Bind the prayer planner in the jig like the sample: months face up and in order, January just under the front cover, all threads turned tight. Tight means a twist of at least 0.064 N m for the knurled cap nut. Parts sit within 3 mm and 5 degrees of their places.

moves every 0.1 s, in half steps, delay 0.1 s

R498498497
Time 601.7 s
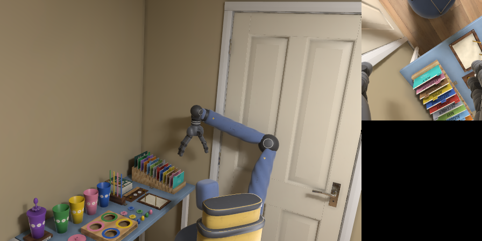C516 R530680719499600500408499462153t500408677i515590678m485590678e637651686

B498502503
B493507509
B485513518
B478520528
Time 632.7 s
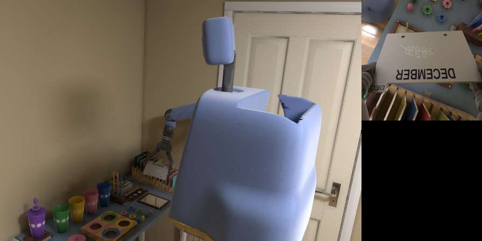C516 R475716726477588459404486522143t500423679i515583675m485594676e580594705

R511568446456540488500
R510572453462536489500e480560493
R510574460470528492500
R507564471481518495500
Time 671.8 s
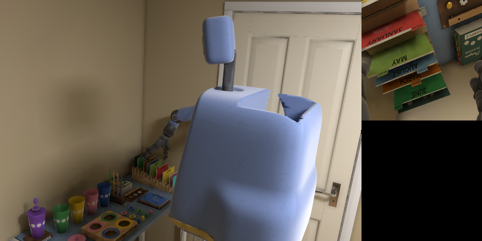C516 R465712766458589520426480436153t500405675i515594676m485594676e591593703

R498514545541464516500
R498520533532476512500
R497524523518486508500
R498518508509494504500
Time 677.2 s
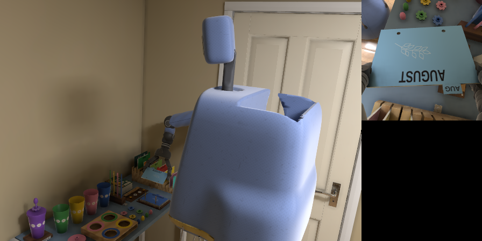C516 R473723722475586455406490533145t500418676i515578677m485593676e579606703

R514574460470524492500e472558488
R508558474485514497500e477542492
R504538486
R502518492500500500500
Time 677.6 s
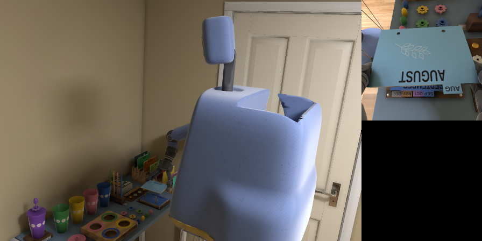C516 R476740712470573439416509553145t500418676i515578677m485593676e575617701

hold
R501496497
hold
R501498497
R501502497502502499500
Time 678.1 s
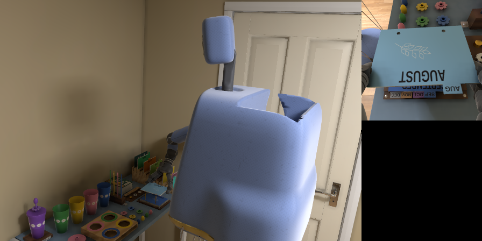C516 R476744712469573439416510553145t500418676i515578677m485593676e574619701

R500504496503504501500
R500506496503504501500
R500506496503502498500
R500502496
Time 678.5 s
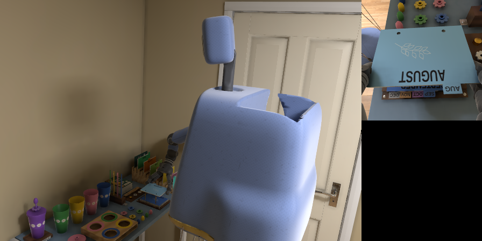C516 R476745712468574440417509555145t500418676i515578677m485593676e576619700

hold
hold
hold
R501500497501500502500
R501504497
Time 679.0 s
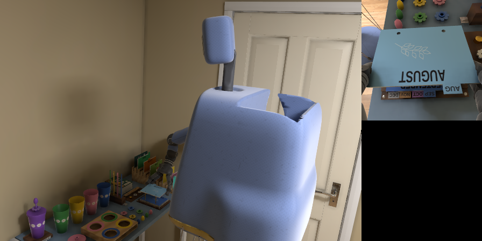C516 R475746712469575441417509556145t500418676i515578677m485593676e576620700

R501508497
R501510497
R502510495503502498500
R502508496507502496500
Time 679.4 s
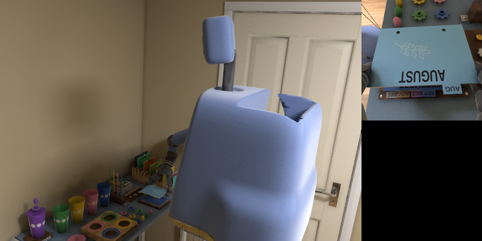C516 R475749712468575441417508556145t500418676i515578677m485593676e575621700

R502506496510500494500
R500506496510500494500
hold
hold
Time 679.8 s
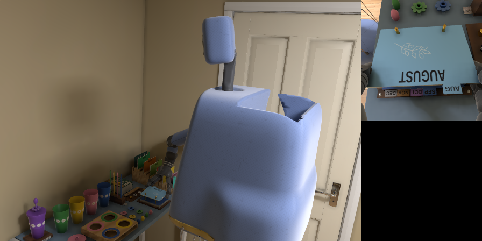C516 R476751712470579446418508557145t500418676i515578677m485593676e576621700

hold
Rt500499500i500491502
Rt500499500i500500501
Ri500502500m500502499
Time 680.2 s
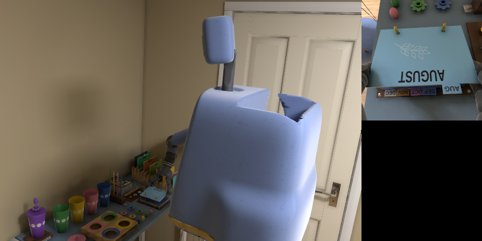C516 R475751712471580447418508557146t500417676i515578677m485593676e576621700

R502494499503498501500t500500501i500503500m500503498
R505476502505496502500t500498501i500503500m500505497
R507458505511490503500t500492500i500510500m500508494
R516454512525478507500t500492499i500511500m500506496
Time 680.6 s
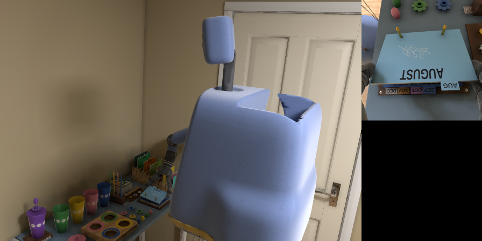C516 R476749712472581449417506555153t500413676i515583677m485597674e578619700

R523458519536466511500t500494498i500509499m500502499
R528460525542458513500t500497499m500497502
R531460531544458512500i500501500m500495504
R534458536545460511500m500494504e547454501
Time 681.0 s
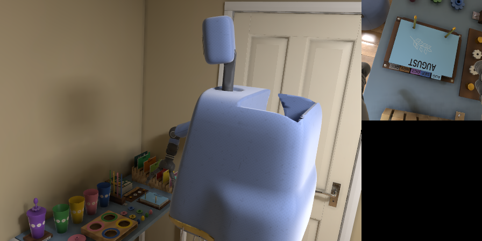C516 R481741717475590463407488534153t500406675i515594676m485600672e587610702

R541458539545458511500i500499500m500495503
R542458541544458512500
R544460542544460512500m500498501
R544462544545460514500
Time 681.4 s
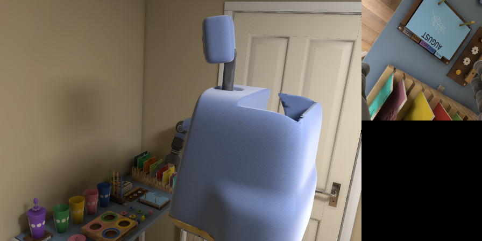C516 R490732728475596490404474491153t500405675i515593676m485594676e601600700

R545466543545460514500
R544472542543460515500
R543478543543458515500
R541484539545458514500
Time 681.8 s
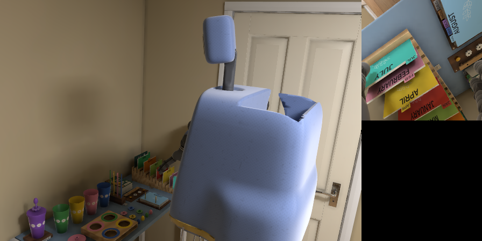C516 R499725739465593512415474453153t500405675i515593676m485594676e618593696

R538490534545460514500
R535502529546460515500
R531512526543462515500
R523526519529474511500
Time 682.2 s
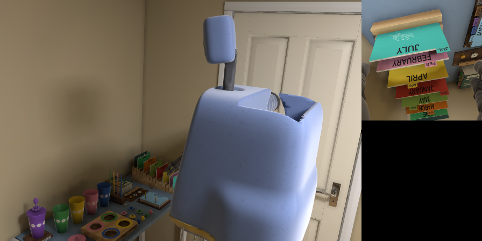C516 R507725747450582529437489423153t500405675i515593676m485594676e631588690

R513534511516486507500
R505522504
R503506498
hold
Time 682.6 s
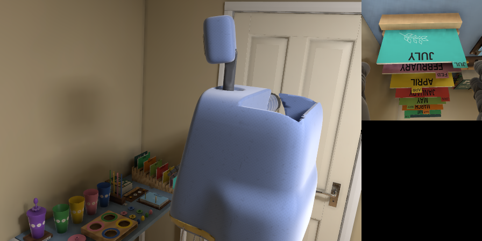C516 R509730750444577532445495416153t500405675i515593676m485594676e632589690

hold
R496512500
R489530504
R487536505
